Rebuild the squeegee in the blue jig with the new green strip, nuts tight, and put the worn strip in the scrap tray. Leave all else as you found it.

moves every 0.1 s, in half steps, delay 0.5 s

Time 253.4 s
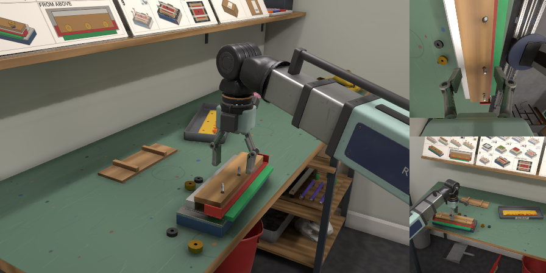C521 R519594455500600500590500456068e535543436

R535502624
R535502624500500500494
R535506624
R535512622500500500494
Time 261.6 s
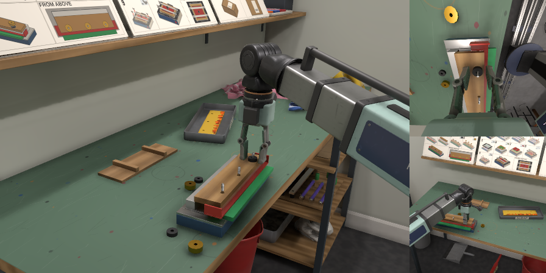C521 R532597473500600500590500456034e545546453

R476462503
R452470504
R424482507
R402494509
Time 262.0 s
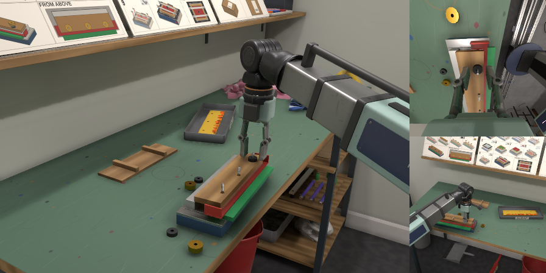C521 R532595473500600500590500456034e545544453

R390506512
R392524509
R402548509
R424568507
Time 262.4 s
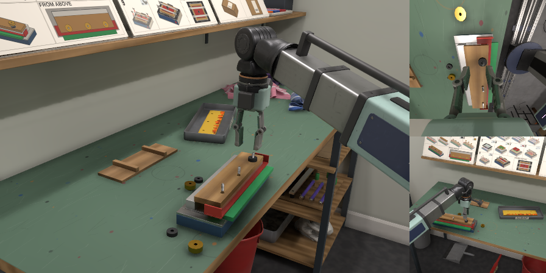C521 R527588474500600500590500456034e542538454

R448580504
R472576502
R487560498
R496538499
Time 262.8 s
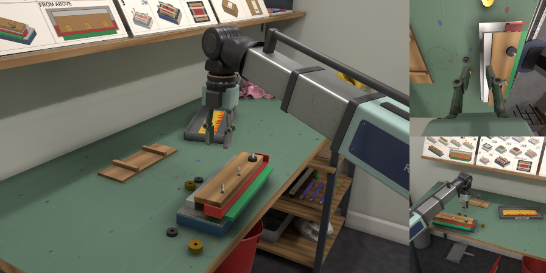C521 R509590475500600500590500456034e526538456

R498518500
hold
hold
hold
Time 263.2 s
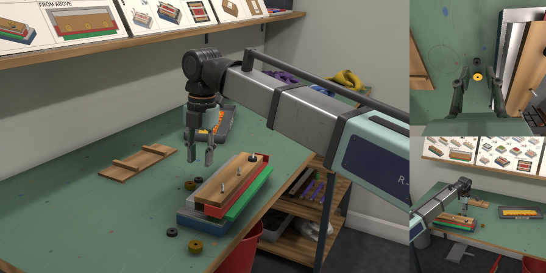C521 R500603476500600500590500456034e517549458

hold
hold
hold
R502514500
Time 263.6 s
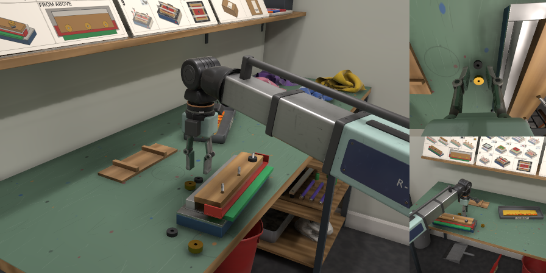C521 R500607476500600500590500456034e516553458

R502528500
R502538500
R500536500
R500524500
R500514500
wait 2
R500500500500500500482
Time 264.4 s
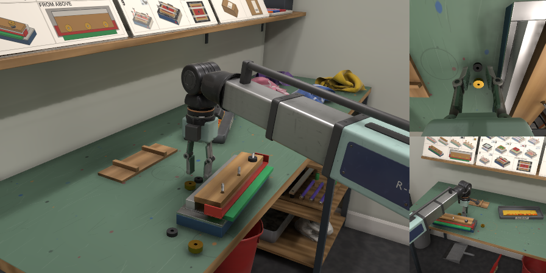C521 R500610476500600500590500456034e517556458

hold
hold
hold
hold
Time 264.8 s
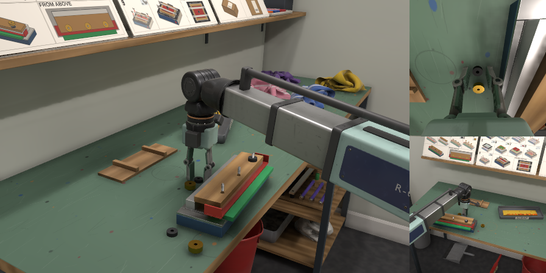C521 R500614476500600500590500456034e517559458

hold
R500500500500500500494
hold
hold
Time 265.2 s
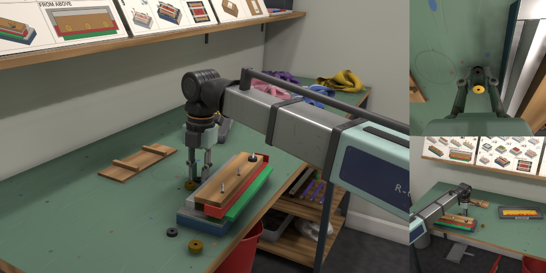C521 R500614476500600500590500456021e517559458

R500492500
R500484500
R500472500
R500462500
R502440498
R506416491
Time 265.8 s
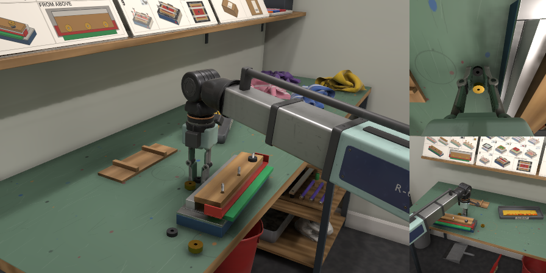C521 R500614476500600500590500456021e517559458

R522402475
R540400457
R563424436
R578452419
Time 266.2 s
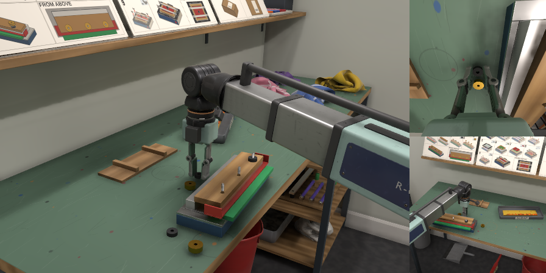C521 R500611476500600500590500456021e517556458

R584482412
R581500414
R564512434
R542518457
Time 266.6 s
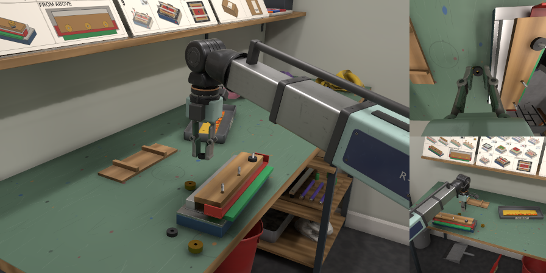C521 R503594473500600500590500456021e519542454

R522514477
hold
hold
hold
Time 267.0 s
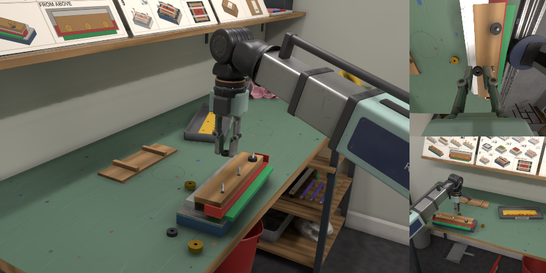C521 R517589459500600500590500456021e533538440

hold
R500502500
R500504500
R500506500
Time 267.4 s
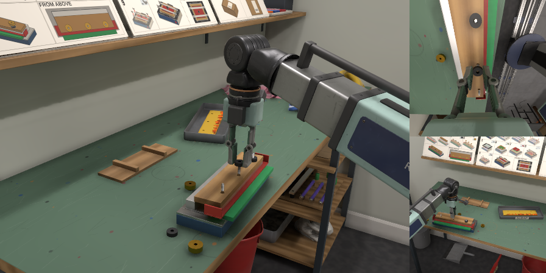C521 R522591453500600500590500456021e538541435

R500508500
R500510500
R500512500
R500514500
R500514500
R500514500
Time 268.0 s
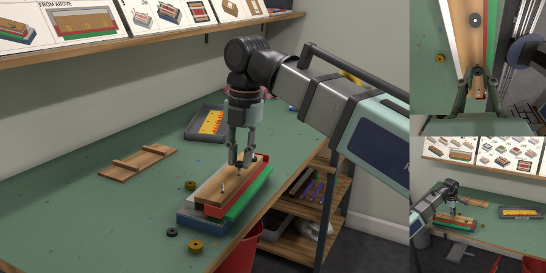C521 R522592453500600500590500456021e538541435

R500512500
R500512500
R500512500
R500510500
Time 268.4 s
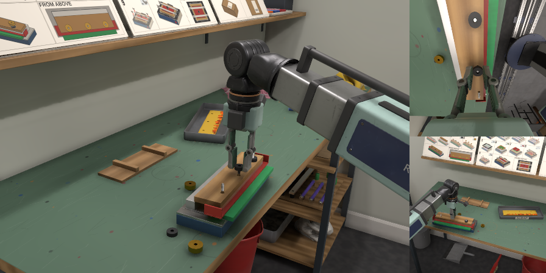C521 R522594453500600500590500456021e538543435

R500508500
hold
hold
R500502500
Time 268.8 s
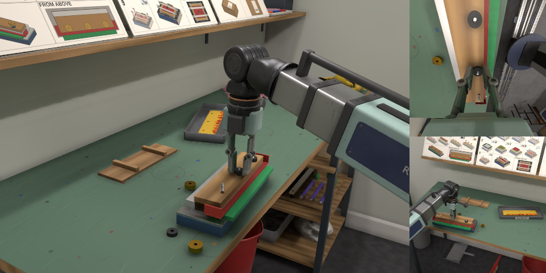C521 R522596453500600500590500456021e538545435

hold
hold
R500500500500500500513
hold
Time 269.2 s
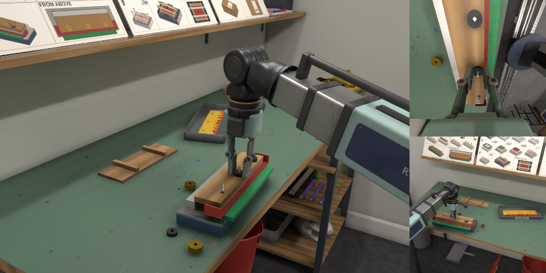C521 R522597453500600500590500456021e538546435

hold
hold
hold
R500492500
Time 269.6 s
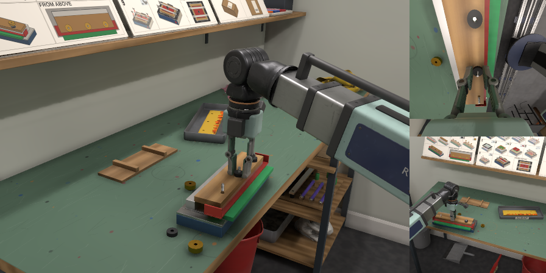C521 R522597453500600500590500456021e538546435

R500482500
R500468500
R498460498
R487460488
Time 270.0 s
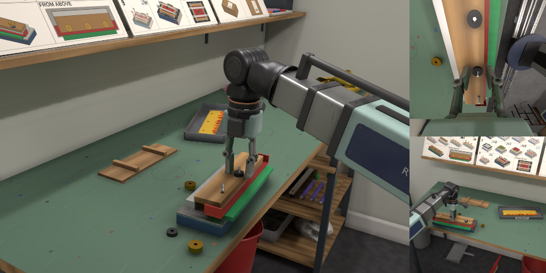C521 R522597453500600500590500456034e538546435

R472466473
R450476453
R432486434
R419494420
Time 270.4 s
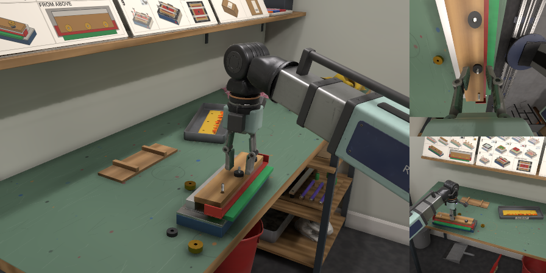C521 R522594453500600500590500456034e538544435

R414500415
R411506414
R411514414
R416532419
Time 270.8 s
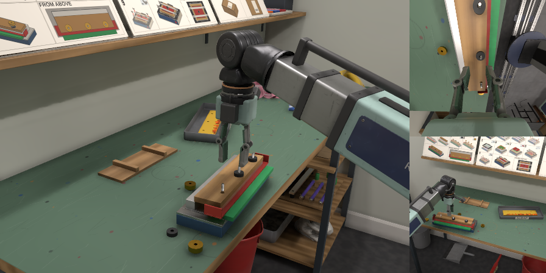C521 R518588449500600500590500456034e535539432

R424552427
R442572444
R462582461
R480572480
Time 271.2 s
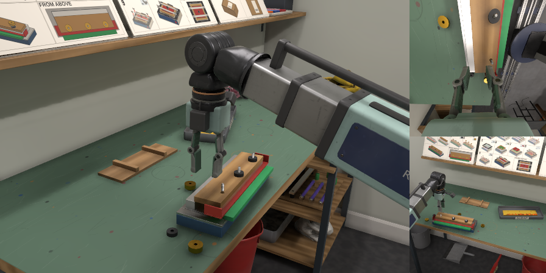C521 R502588433500600500590500456034e523538420

R492554489
R497530496
hold
R500504500
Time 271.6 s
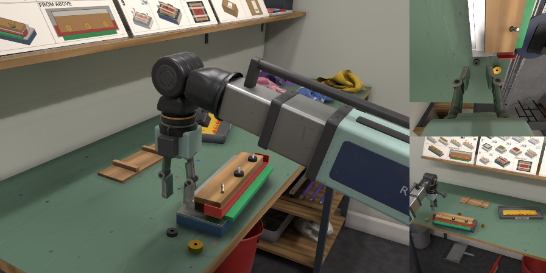C521 R490598421500600500590500456034e511545410

hold
hold
hold
hold
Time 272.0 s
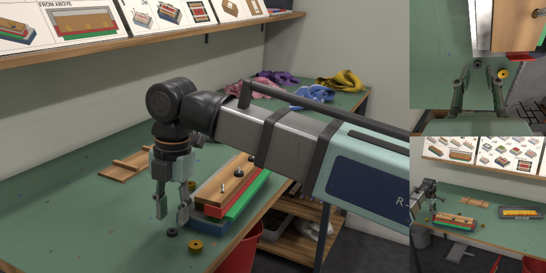C521 R488606419500600500590500456034e509553407

R500514500
R500528500
R500536500
R500534500
R500526500
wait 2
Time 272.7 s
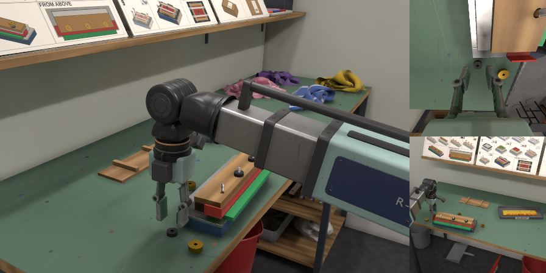C521 R488607419500600500590500456034e510554407

hold
R500500500500500500482
hold
hold
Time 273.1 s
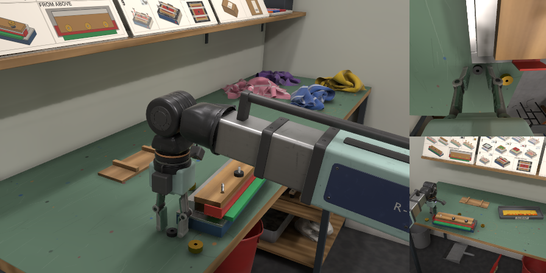C521 R488613419500600500590500456034e510559407

hold
hold
hold
R500500500500500500494
hold
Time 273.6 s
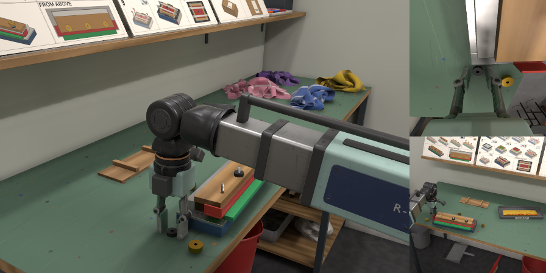C521 R488614419500600500590500456032e510559407

hold
R500494500
R500486500
R500474500
R500460502
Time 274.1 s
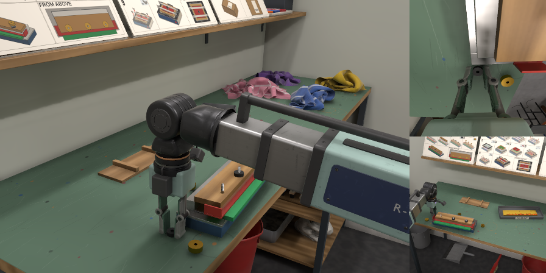C521 R488614419500600500590500456021e510559407

R502440502
R507422505
R523406512
R539402521
R566420536
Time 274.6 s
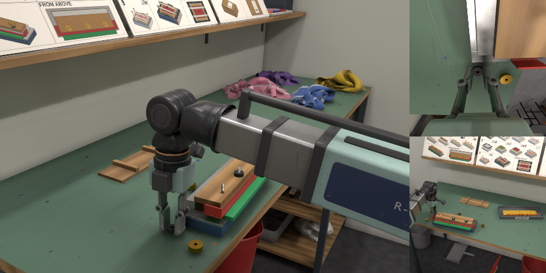C521 R488611419500600500590500456021e510558407

R587448546
R598478552
R593498549
R571512537
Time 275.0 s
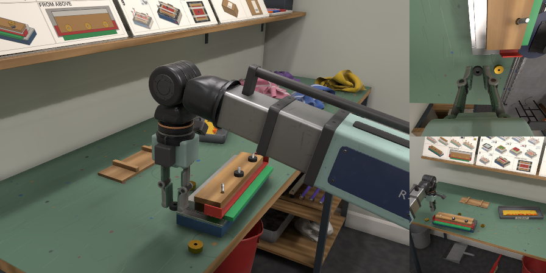C521 R490597421500600500590500456021e511547408

R546518525
R523514514
hold
hold
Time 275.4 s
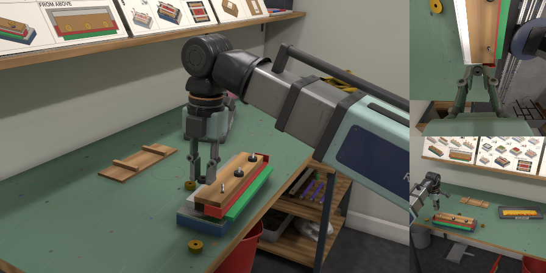C521 R504588428499600500590500456021e522539414

hold
hold
R500502500
R500504500
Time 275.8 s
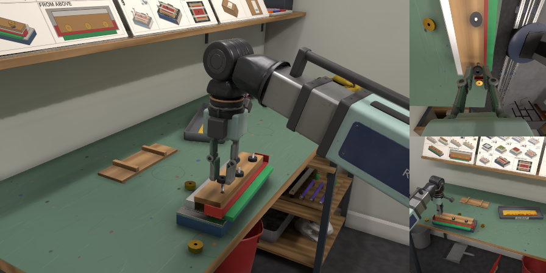C521 R512591433500600500590500456021e531541417

R500506500
R500508500
R500510500
R500512500
R500512500
R500512500
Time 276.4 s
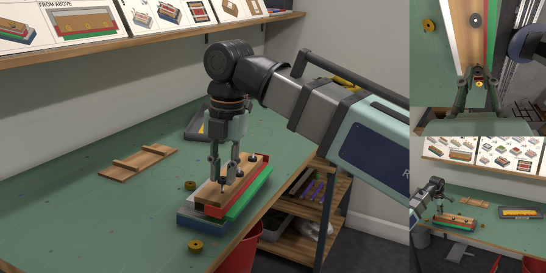C521 R512591433500600500590500456021e531541417

R500512500
R500514500
R500514500
R500514500
